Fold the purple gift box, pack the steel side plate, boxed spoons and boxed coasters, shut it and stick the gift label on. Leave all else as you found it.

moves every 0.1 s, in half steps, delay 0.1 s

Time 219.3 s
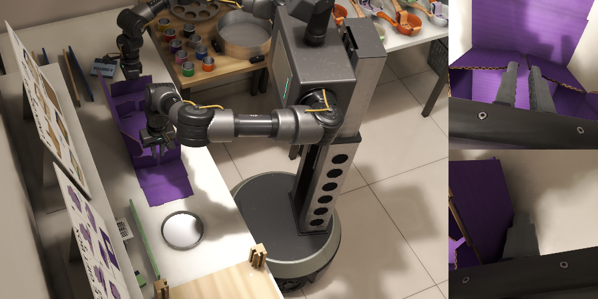C551 R436908640494597475466522591000e486825693 L468902561499600499406499465016e498806515

R511476456460504498500
R506488469461506500514
R491518511464506500500
R476542553468508500513
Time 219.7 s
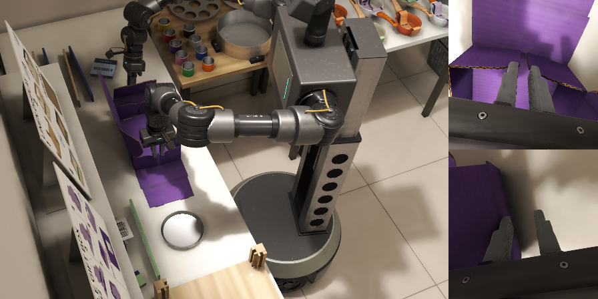C551 R439902632492587451468545584035e491829704 L469902561499600499406499465015e499806515

R468540570474508501500
R471522564476506500514
R476498553479504497500
R479488544482502495500
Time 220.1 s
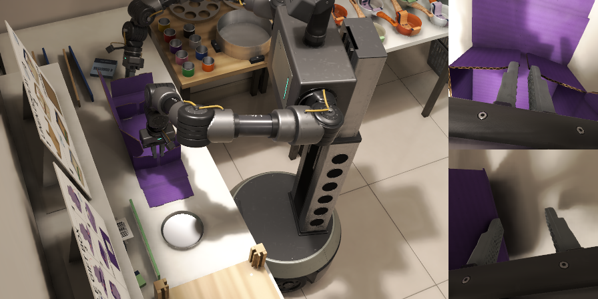C551 R435908644489575435471560575062e497837712 L469902561500600499406499465015e499806515

R485488525488500496500
R491498508
hold
hold
